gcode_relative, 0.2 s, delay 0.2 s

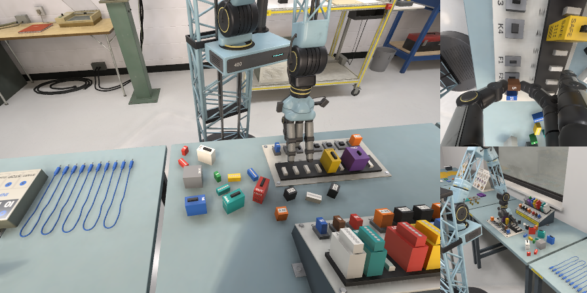R 533 -40 63, 6 -3 -100, 94 -35 7, 19, tips 0 -22 175, 30 102 174, 0 20 177, -30 98 176. Camera 964 -509 585, -67 30 -68, 44 90 -3

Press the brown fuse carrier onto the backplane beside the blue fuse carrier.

G91 G1 X-0.6 Y0.5 Z-3.2 A-0.2 B-0.5 C0.0 S4.0
